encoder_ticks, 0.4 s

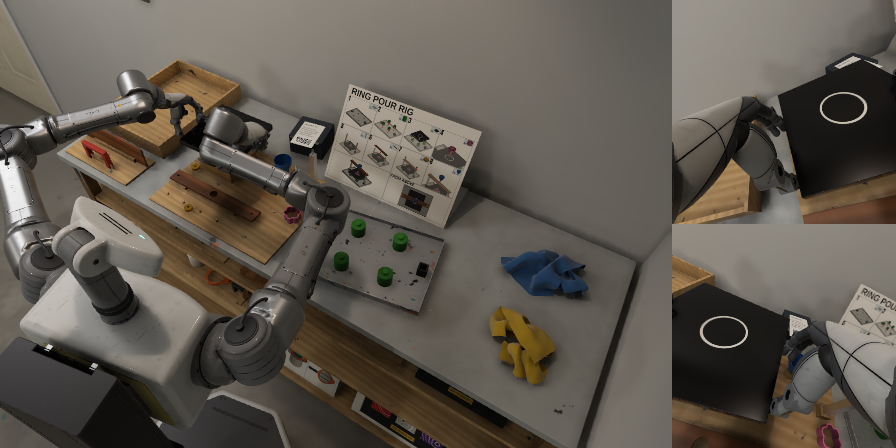R joints 85 20 -64 91 47 -96 103, 702 113 1016, 5 20 -98, 95 -30 -1, 73, tips 11 6 134, 25 96 135, 6 95 135, -11 43 71. L joints 77 74 -69 99 80 -54 48, 739 328 1017, -2 -20 -98, -100 5 1, 74, tips 11 -6 134, 25 -96 135, 7 -96 135, -11 -44 71. Torso joints 647. Base. Camera -227 -526 2002, 60 23 -77, 36 -93 0
3013,2271,1319,3081,2587,959,3219,73,11,6,134,25,96,135,6,95,135,-11,43,71,2920,2892,1259,3179,2953,1428,2599,74,11,-6,134,25,-96,135,7,-96,135,-11,-44,71,647,0,0,2048

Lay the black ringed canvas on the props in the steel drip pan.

2996,2398,1384,3236,2649,934,3162,72,11,7,134,30,94,135,6,95,135,-11,43,71,2984,2891,1264,3318,2897,1330,2805,74,11,-6,134,30,-94,135,7,-95,135,-11,-44,71,647,0,0,2048
